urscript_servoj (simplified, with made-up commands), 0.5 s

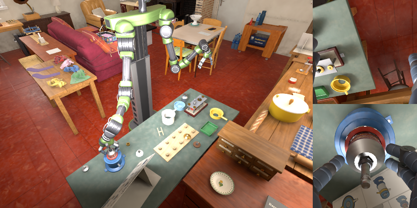R joints 47 37 62 -36 -84 -115, 459 -720 923, -3 2 -100, 39 92 1, 59, tips 0 -39 145, 12 38 147, -12 37 146. L joints 35 9 133 -23 -106 -158, 385 479 1068, 0 0 -100, 34 94 0, 126, tips 0 75 145, 12 -74 147, -12 -74 147. Torso joints 666. Base. Camera 1136 -902 1875, -56 51 -66, 69 72 -3
right: servoj([0.8182, 0.6491, 1.0807, -0.6369, -1.4637, -2.0126])
right: rq_move(135)
right: set_thumb([0.000, -0.039, 0.145])
right: set_index([0.012, 0.038, 0.147])
right: set_middle([-0.012, 0.037, 0.146])
left: servoj([0.6066, 0.1625, 2.3201, -0.3944, -1.8553, -2.7616])
left: rq_move(0)
left: set_thumb([0.000, 0.075, 0.145])
left: set_index([0.012, -0.074, 0.147])
left: set_middle([-0.012, -0.074, 0.147])
set_torso([0.666])
set_base([0.000, 0.000, 0.0000])

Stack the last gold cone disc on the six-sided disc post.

right: servoj([0.7599, 0.6238, 1.3799, -0.6214, -1.6505, -2.2037])
right: rq_move(127)
right: set_thumb([0.000, -0.041, 0.145])
right: set_index([0.012, 0.040, 0.147])
right: set_middle([-0.012, 0.039, 0.146])
left: servoj([0.6066, 0.1629, 2.3190, -0.3943, -1.8550, -2.7615])
set_base([0.000, 0.000, 0.0001])
